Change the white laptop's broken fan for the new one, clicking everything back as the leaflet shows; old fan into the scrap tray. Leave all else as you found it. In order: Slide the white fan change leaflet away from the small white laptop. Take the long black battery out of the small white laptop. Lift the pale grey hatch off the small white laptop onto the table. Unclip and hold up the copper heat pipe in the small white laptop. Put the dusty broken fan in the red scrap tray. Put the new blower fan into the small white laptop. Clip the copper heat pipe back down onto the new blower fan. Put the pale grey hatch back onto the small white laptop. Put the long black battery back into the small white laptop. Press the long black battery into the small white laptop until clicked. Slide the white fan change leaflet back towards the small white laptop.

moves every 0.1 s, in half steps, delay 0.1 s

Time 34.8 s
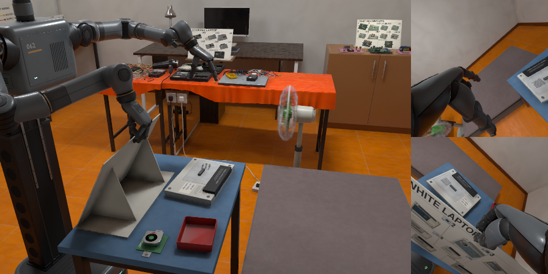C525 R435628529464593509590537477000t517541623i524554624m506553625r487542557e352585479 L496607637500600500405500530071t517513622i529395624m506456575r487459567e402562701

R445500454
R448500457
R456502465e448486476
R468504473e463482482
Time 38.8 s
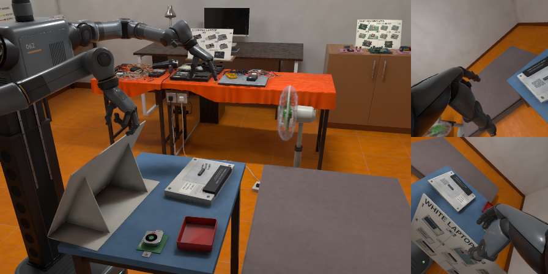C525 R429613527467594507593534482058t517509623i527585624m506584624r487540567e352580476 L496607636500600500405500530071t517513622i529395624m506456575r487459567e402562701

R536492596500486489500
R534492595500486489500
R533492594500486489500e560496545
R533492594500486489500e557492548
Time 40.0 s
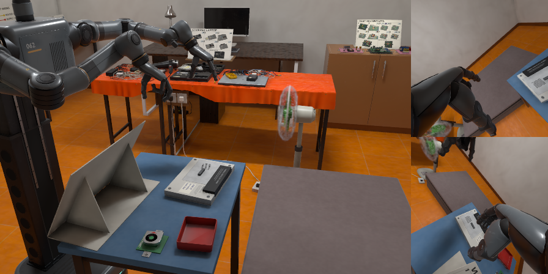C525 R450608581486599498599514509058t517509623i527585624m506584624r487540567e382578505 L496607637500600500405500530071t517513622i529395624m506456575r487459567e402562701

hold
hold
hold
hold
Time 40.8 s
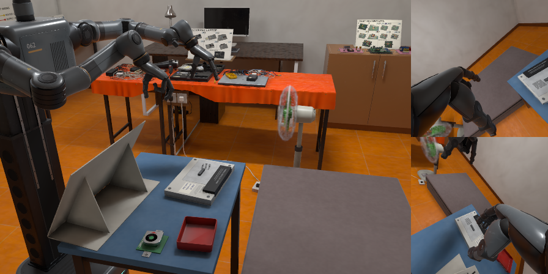C525 R453607579487599498599513509058t517509623i527585624m506584624r487540567e387578502 L500606635501600500405501530071t517513622i529395624m506456575r487460567e407562699

B547500495
B554500493
B559499493
B561499493
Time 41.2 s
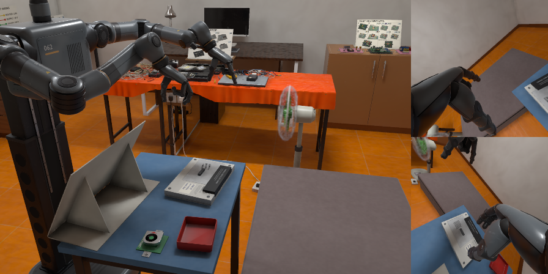C525 R475608566486599499599514508058t517509623i527585624m506584624r487540567e406578491 L523607620500600500405500532071t517513622i529395624m506456575r487460567e430562687

B559500495
B554500496
B547500495
B537500495
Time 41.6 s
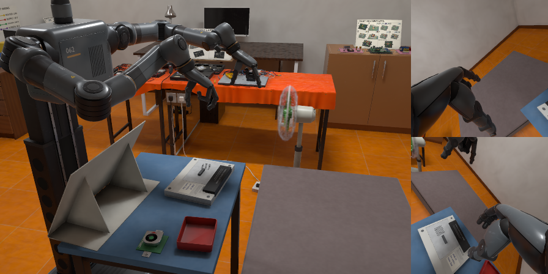C525 R497609553486599499599514506058t517509623i527585624m506584624r487540567e425578480 L545607607500600500406500533071t517513622i529395624m506456575r487460567e453562675

B525500497
B512500499
hold
hold
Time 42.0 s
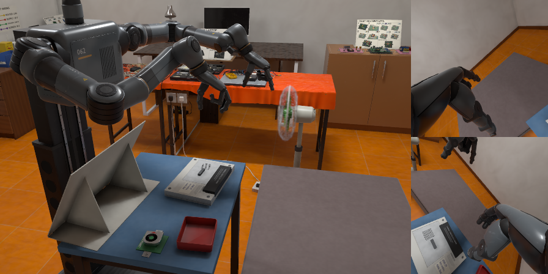C525 R502609549486599499599514505058t517509623i527585624m506584624r487540567e431578476 L551607602500600500406500534071t517513622i529395624m506456575r487460567e460562671

hold
hold
hold
hold
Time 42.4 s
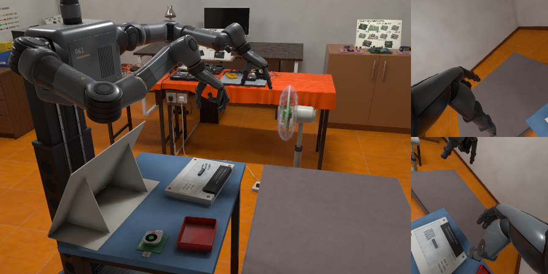C525 R502608550486599499599514506058t517509623i527585624m506584624r487540567e431578476 L550607603500600500406500534071t517513622i529395624m506456575r487460567e459562672

hold
hold
R500528503500506500500 Lt500496501i499509501
R507560504500512500500 Lt500491502i499514502
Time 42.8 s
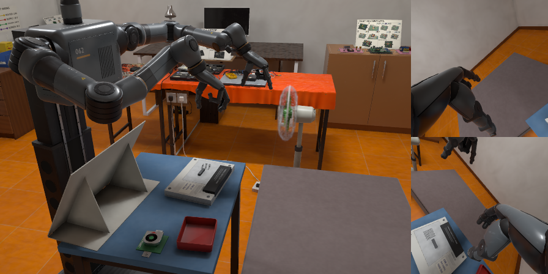C525 R501610550486599499599514504058t517509623i527585624m506584624r487540567e431579477 L550606603500600500406500534069t517512622i529397624m506456575r487460567e459562671

R513584504500518500500 Lt500489501i499516497
R514596505500520500500 Lt500488500i499513492
R510604507500520500500 Lt500489495i499512486
R509604508500522500500e494536527 Lt500487488i499511487
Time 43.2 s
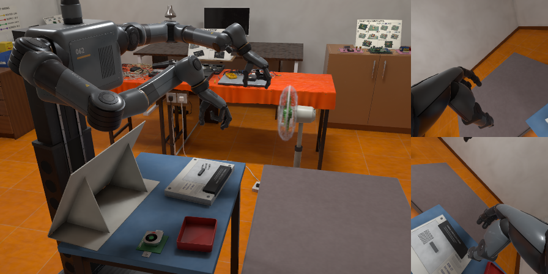C525 R504628551485599501599515492058t517509623i527585624m506584624r487540567e430585480 L550607603500600500406500534047t517499623i527416619m506456575r487460567e459562671

R510604507500522500500e495534531 Lt500488485i499510492
R512604505500522500500e493536537 Lt500489488i499510497
R513606507500522500500e492536544 Lt500490494i499511499
R513604507501520499500e493532546 Lt500490498i499507500
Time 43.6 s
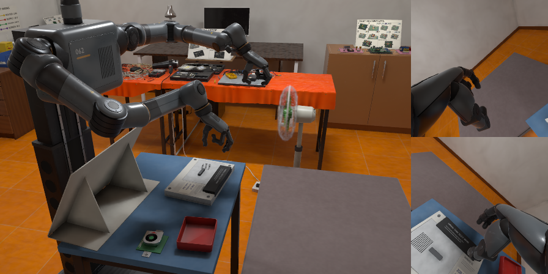C525 R507654553485599504595516473058t517509623i527585624m506584624r487540567e428595490 L550607603500600500406500534022t517483608i526431609m506456575r487460567e459561671

R509602505501518499500e493530546 Lt500489500i500505500
R507594504500516500500 Lt500491500i500503500
R504574501 Lt500501500i500502499
R501552501 Lt500497498i499509497m500500498r500500498
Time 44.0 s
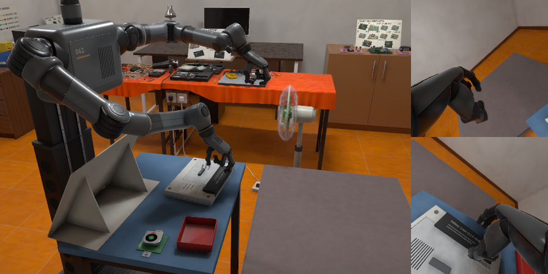C525 R509674554485599505592516463058t517509623i527585624m506584624r487540567e427600500 L550607603500600500406500534009t517472608i525436608m506456575r487460567e459562671

R500526500 Lt500501500i500501501m500499500r500501500
R499506499501502499500 Lt500497500i500499501m500500501
Lt500497499i500501500m500500501r500500501
R500500500 Lt500498500i500498500
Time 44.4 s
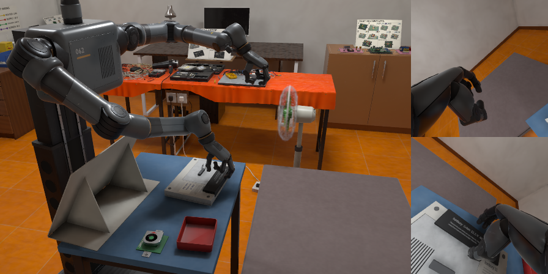C525 R508677554485599506591516463058t517509623i527585624m506584624r487540567e426601501 L550607603500600500406500534007t517471607i525438608m506456575r487460567e459562671

hold
hold
R500506500e504494501
R500514500e507492504
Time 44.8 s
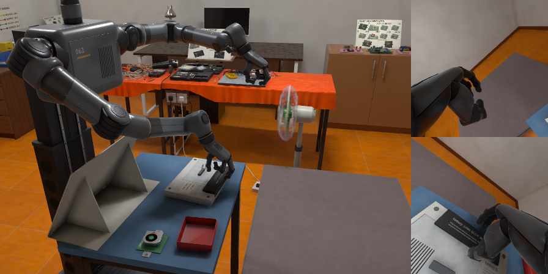C525 R509677554485599506591516463058t517509623i527585624m506584624r487540567e426601502 L550607603500600500406500534007t517470607i525437609m506456575r487460567e459562671

R500520500e507494507
R500522500e506496508
R500522500e505496510
R500520500e503496508
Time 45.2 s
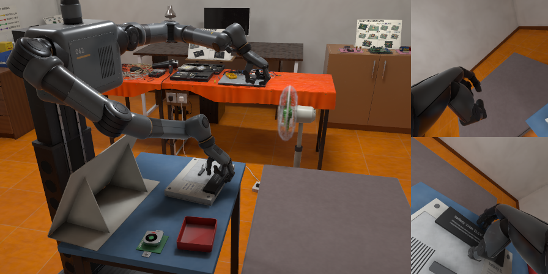C525 R509683554485599506591516463058t517509623i527585624m506584624r487540567e428600504 L550607603500600500406500534007t517470607i525437609m506456575r487460567e459561671

R500514500e506496505
R500510500e506494503
hold
hold
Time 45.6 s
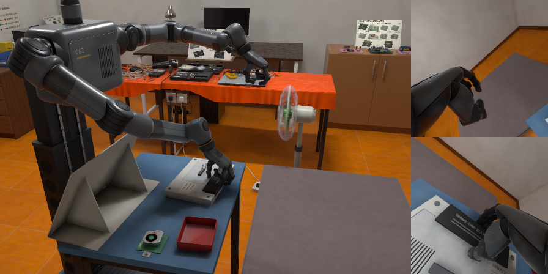C525 R509685554485599506591516463059t517509623i527585624m506584624r487540567e429599504 L550607603500600500406500534007t517470607i525437609m506456575r487460567e459562671

hold
Rt500506500i499494500m500495500
hold
Rm500495500
Ri500495500m500495500
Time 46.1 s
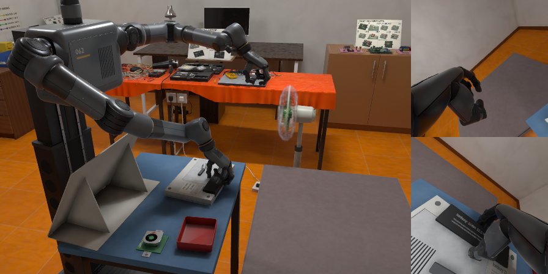C525 R509685554485599506591516463052t516511623i527580624m506580624r487540567e429599504 L550607603500600500406500534007t517470607i525437609m506456575r487460567e459562671

Rt501505500i500495500m500495500
Ri500500501m500501500
Rt500505500i500501500m500501500
hold
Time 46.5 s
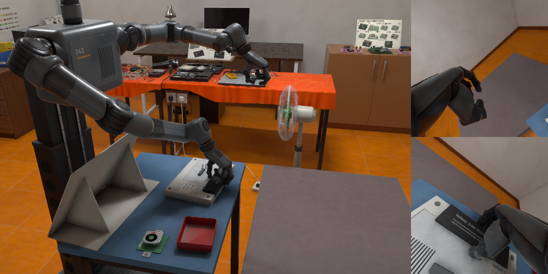C525 R509685554485599506591516463050t516512624i526578625m506578625r487540567e429599504 L550607603500600500406500534007t517470607i525437609m506456575r487460567e459562671

Rt500506500
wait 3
Rt501506500
hold
Rt501501500
Rt501515498i499493499m500493498r500500499
Rt503529494i499486498m500486497r500500497
